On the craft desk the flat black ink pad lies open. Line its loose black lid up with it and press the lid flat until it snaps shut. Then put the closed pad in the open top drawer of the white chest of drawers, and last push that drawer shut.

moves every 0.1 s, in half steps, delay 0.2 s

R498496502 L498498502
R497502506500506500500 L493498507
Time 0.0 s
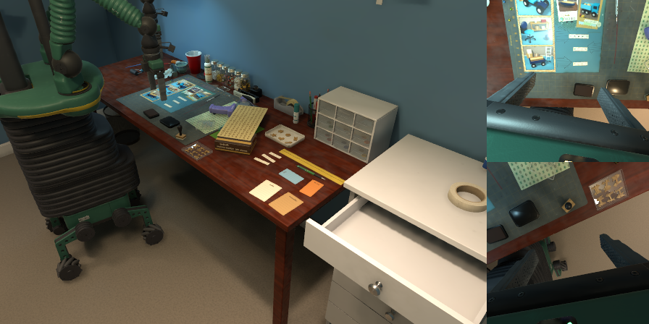C536 R408666602500600500552500415110e341556603 L388659696500600500552500415110e313567691

R496512516500514500500 L487496516
R494520525500522500500 L479496533
R495526534500528500500 L468498550
R496532538500534498500 L460498561
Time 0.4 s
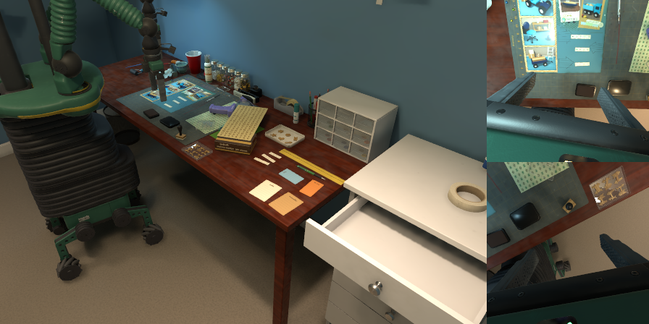C536 R408669604500600500546500411110e342557603 L387659699500600500552500415110e313567691

R496534540500536498500 L455496568
R494534540500536500500 L457496568
R496534540500536500500 L460498563
R496536540500538498500 L468498550
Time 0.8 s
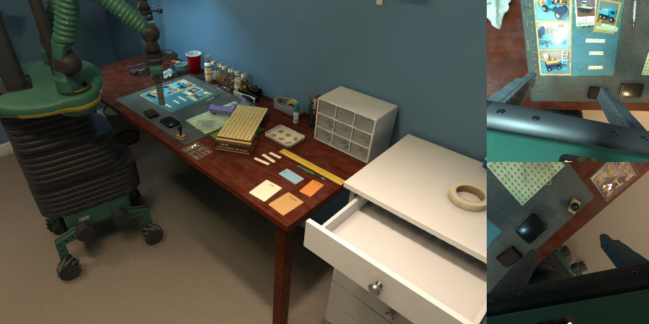C536 R408676612500600500522500403110e346558605 L379659712500600500552500415110e308564695

R496536542500538498500 L476498537
R496536542502536500500 L485496520
R496534540502536500500 L493496509
R496534538500538498500
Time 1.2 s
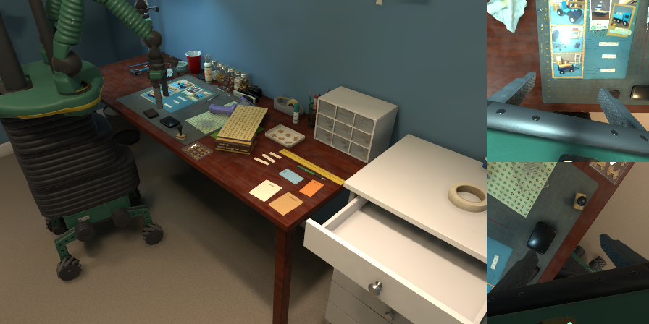C536 R407685621500600499494499400110e352560609 L373659722500600500552500415110e304562697

R496536538500538498500 L498498500
R494536538500536498500
R495534534500536500493
R495534534500536500500
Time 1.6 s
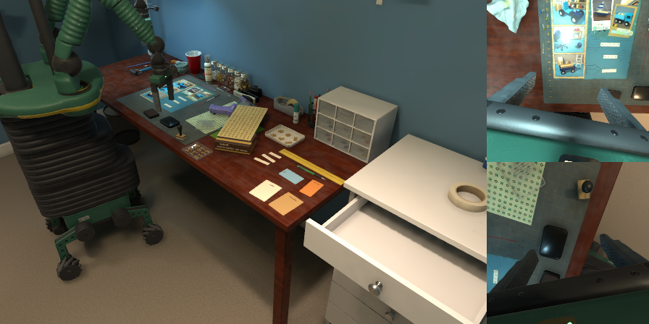C536 R407693629500600500466500406110e358564614 L373659722500600500552500415110e304562698

R497540534500536498488
R497542532500534498500
R496540528502532498496
R497532522502526498500
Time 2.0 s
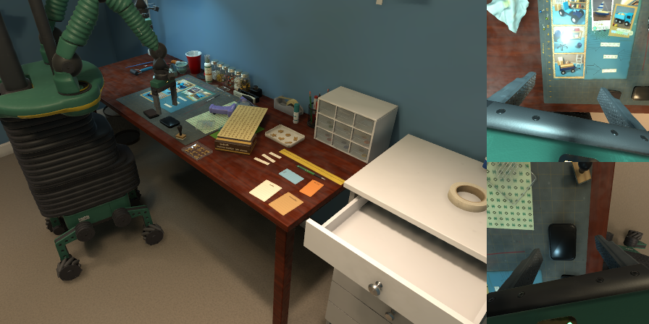C536 R406702636500600499442499419094e364568622 L373659722500600500552500415110e304562698

R498522514500520498500
R497512508500512500500
hold
hold
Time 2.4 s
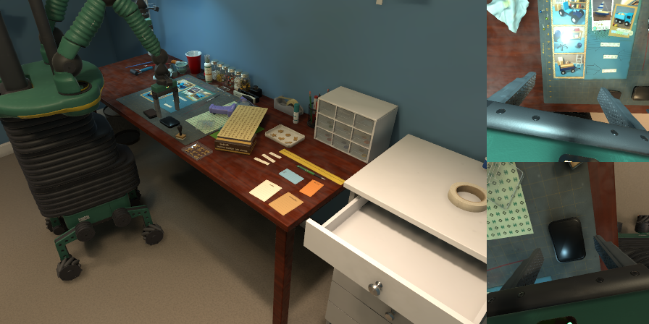C536 R406709640500600500428500430090e367573628 L373659722500600500552500415110e304562698

hold
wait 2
R498494500 L496494499
L494494499
hold
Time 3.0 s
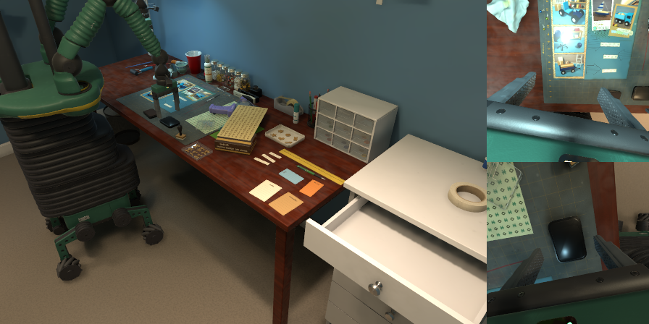C536 R406709640500600500428500431090e368574628 L373659722500600500552500415110e304562698

R496496499
hold
R498502500500500500492
R498520500
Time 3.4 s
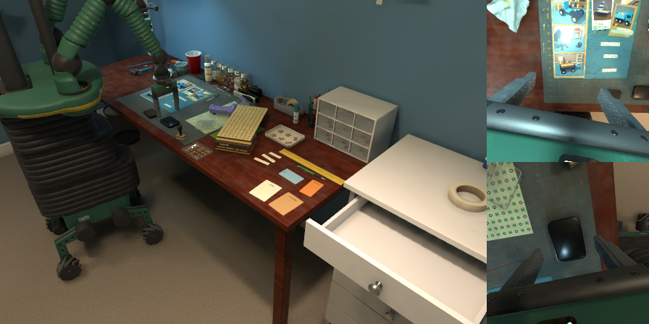C536 R406709640500600500428500431090e368573628 L372658722500600500552500415110e303562697

R498536502500500500491
R498538502
R498532500
R498528500
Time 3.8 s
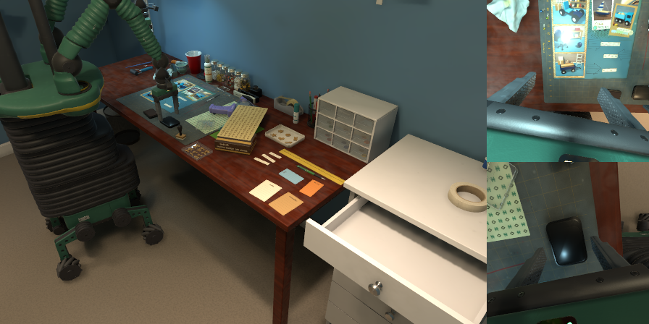C536 R406715641500600500428499431080e370576629 L372659722500600500552500415110e303562698

R498522500
R498510500
hold
hold
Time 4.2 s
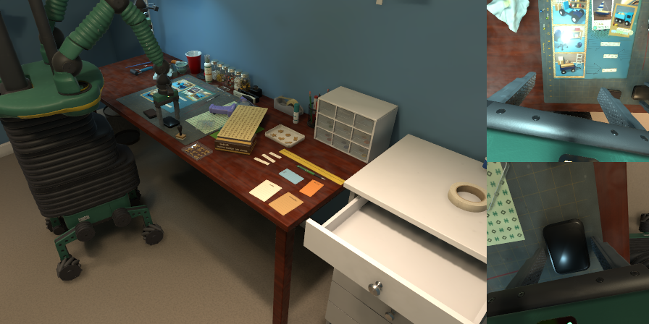C536 R406721640499600500428499431080e375581630 L372659722500600500552500415110e303562697

R498496500500500498460
R498498500500500498460
R498498500500500500460
R498498500500500500460
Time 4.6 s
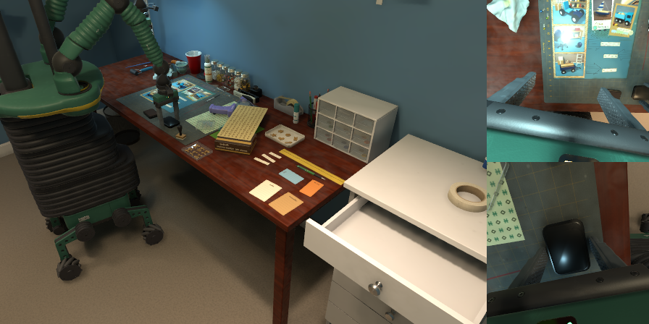C536 R406721640500600500428500431067e375581630 L372659722500600500552500415110e303562697

R498498500500500500490
R498498502500500500490
R498498502500500500490
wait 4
R496478501
R489460506500502500500
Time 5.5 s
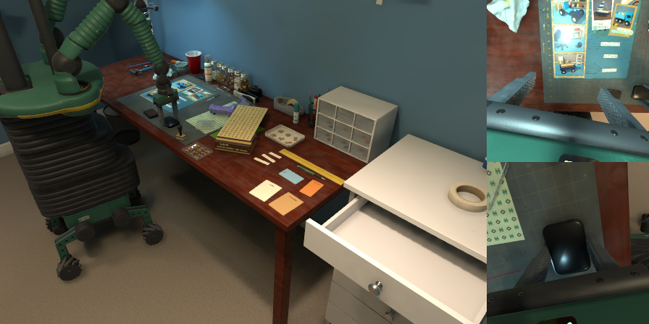C536 R405721641500600500428500431063e375581631 L372659722500600500552500415110e303562698

R469458519500506500500
R450468535500508500500
R438480547500508502500 L498498502
R433488550500508502500
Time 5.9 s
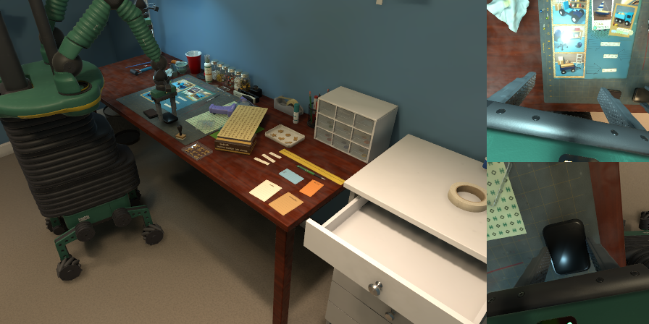C536 R403715643501600500426501433063e370576631 L372659722500600500552500415110e303562698

R438492547500508500500
R445494540500508500500
R457496530500506500500
R471496520500504500500
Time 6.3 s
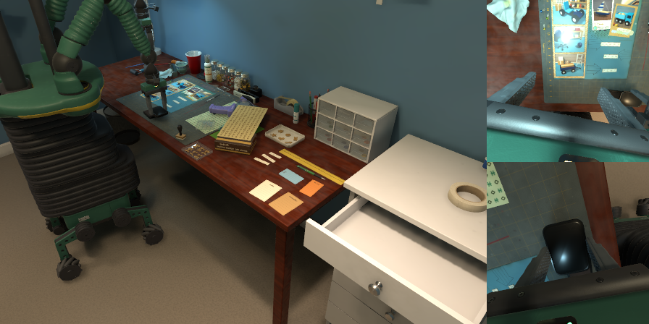C536 R390712653500600500422500437063e360573638 L372659722500600500552500415110e303562698

R484496510
hold
hold
hold
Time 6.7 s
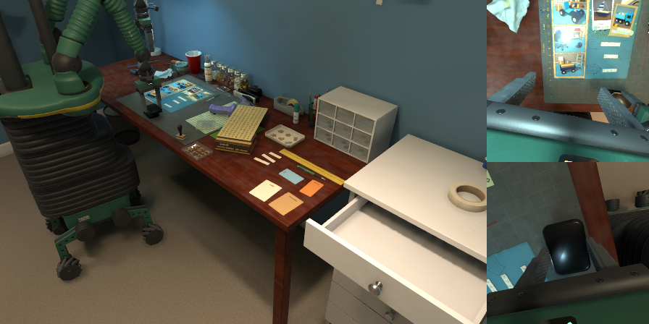C536 R383712658501600500420500440063e355572641 L372659722500600500552500415110e303562698

hold
hold
R486506514
R475514529500498500500
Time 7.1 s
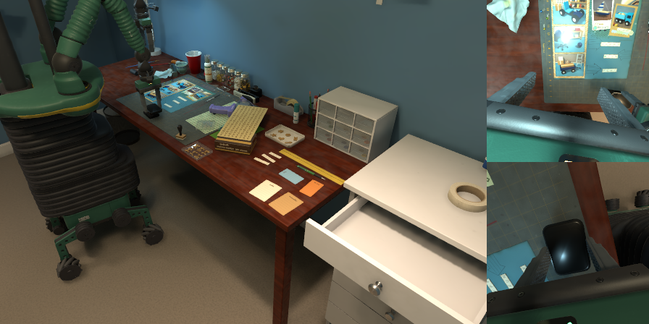C536 R383712658500600500420500440063e356572641 L372659722500600500552500415110e303562698

R476518527
R483516520
R491516509
R498514502
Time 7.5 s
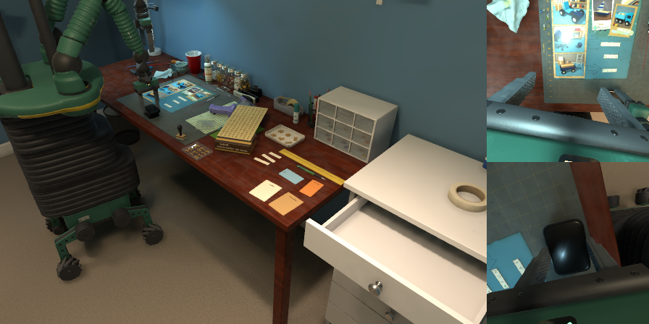C536 R379716662500600499421500439063e354574645 L372659722500600500552500415110e303562698

R500512498
R500510500
R498512500
R498512500
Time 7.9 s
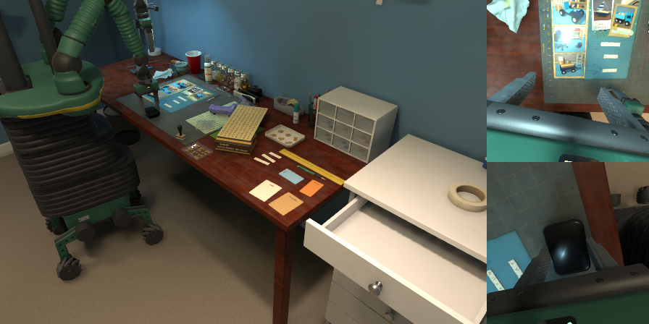C536 R379719663500600500421500439063e356577647 L372659722500600500552500415110e303562698

R498512500
hold
hold
hold
R498494500
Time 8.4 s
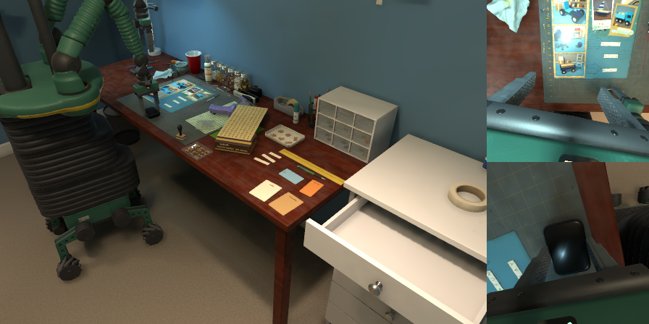C536 R379719663501600500421500439063e357578648 L372659722500600500552500415110e304562698

R498474500
R502450498
R507432495500498500500
R513416492
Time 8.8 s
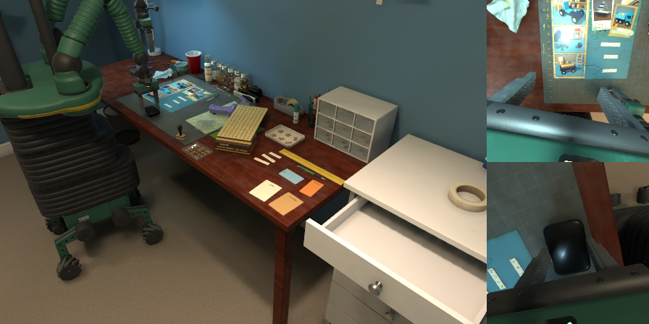C536 R379716663500600500421500439063e355576647 L373659722500600500552500415110e303562698

R524408492500498500500e468456446
R543410486500496500500
R560418481498494500500
R566432478498494502500
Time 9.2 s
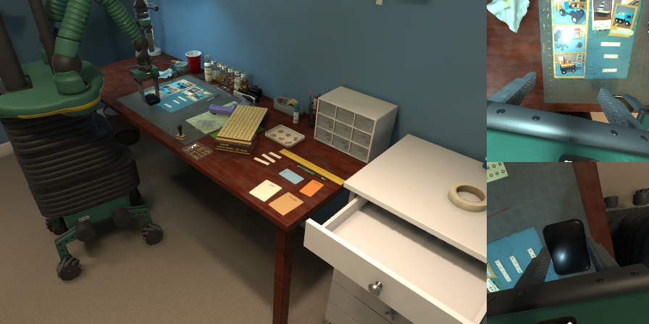C536 R383698662501600501422501438063e348566637 L372659722500600500552500415110e303562698

R564446480500494502500
R553462484500496500500
R538474490
R519486495498498498500
